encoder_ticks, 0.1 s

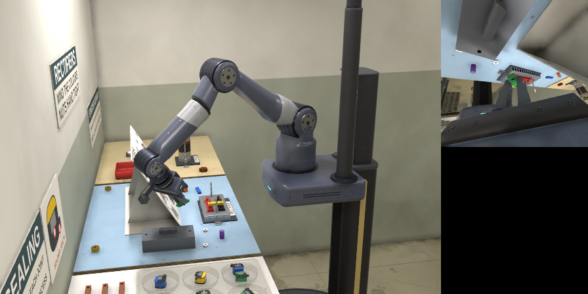R joints -24 63 64 -15 89 -19, 483 126 124, -41 -47 -78, 75 -67 1, 13. Torso joints 581. Base. Camera 562 1568 771, -14 -94 -31, -99 15 -2
1774,2769,2771,1877,3061,1834,13,581,0,0,2048

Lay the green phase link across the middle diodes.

1815,2734,2846,1915,3041,1886,0,581,0,0,2048
